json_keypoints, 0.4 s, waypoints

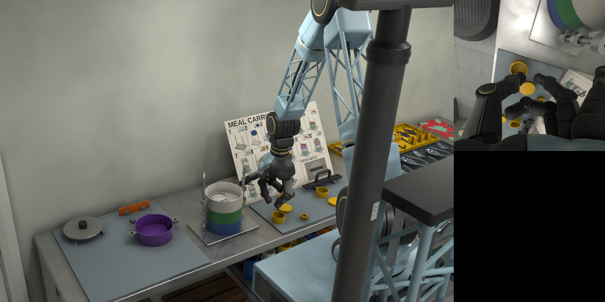R 581 -163 80, 4 2 -100, 97 25 4, 15, tips 0 -19 176, 30 123 158, 0 19 179, -30 -25 119. Base. Camera -506 774 972, 74 -51 -45, -56 -83 2
{"arm": {"points": [576.2, -164.6, 199.8, 564.4, -166.9, 79.2, 598.0, -158.3, 80.7], "thumb": [0.0, -19.0, 175.8], "index": [30.3, 123.0, 158.2], "middle": [0.0, 19.0, 178.5], "ring": [-30.3, -25.3, 119.3]}, "base": [0.0, 0.0, 0.000]}

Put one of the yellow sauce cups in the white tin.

{"arm": {"points": [576.3, -164.6, 188.7, 565.7, -166.6, 68.1, 596.7, -158.7, 69.5], "thumb": [0.0, -18.5, 175.7], "index": [30.3, 122.5, 158.8], "middle": [0.0, 16.8, 178.3], "ring": [-30.3, -25.2, 119.2]}, "base": [0.1, 0.0, 0.000]}
